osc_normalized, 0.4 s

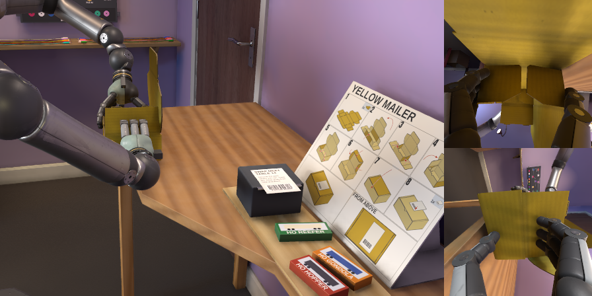R 450 -150 903, 9 99 -11, 1 11 99, 64, tips 0 -42 145, 23 40 147, 0 40 146, -23 40 147. L 466 92 864, -8 -76 -64, 99 -11 0, 126, tips 0 89 137, 23 -56 146, 0 -70 145, -23 -72 146. Base. Camera 258 -1339 1386, 31 87 -38, 95 -32 5

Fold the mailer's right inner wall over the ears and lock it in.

[0.006, 0.027, -0.039, -0.192, 0.025, -0.003, 0.17, 0.000, 0.027, 0.000, 0.000, -0.015, 0.000, 0.000, -0.015, 0.000, 0.000, -0.018, -0.001, 0.000, 0.000, 0.000, 0.000, 0.000, 0.000, -0.99, 0.000, 0.000, 0.000, 0.000, 0.000, 0.000, 0.000, 0.000, 0.000, 0.000, 0.000, 0.000, 0.000, 0.000, 0.000]
